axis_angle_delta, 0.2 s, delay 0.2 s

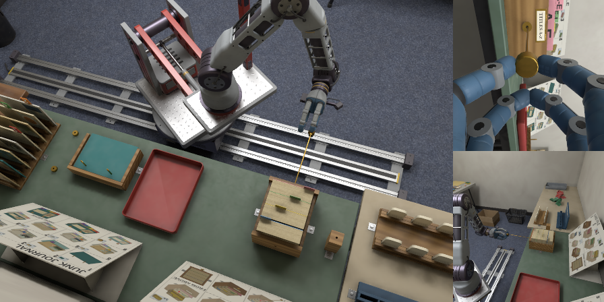R 713 91 49, 54 -84 0, 0 0 100, 15, tips 19 -17 145, 18 14 145, -18 6 146, -18 -4 146. Base. Camera 1142 -422 1197, -41 20 -89, 58 81 -9

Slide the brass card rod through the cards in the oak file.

position: 0.6 -0.9 0.0; gripper: 0.1; thumb: 0.0 2.1 -1.0; index: 0.0 -3.1 -1.7; middle: 0.0 -3.2 -2.0; ring: 0.0 3.2 -2.1
base: 0.0 0.0 0.0
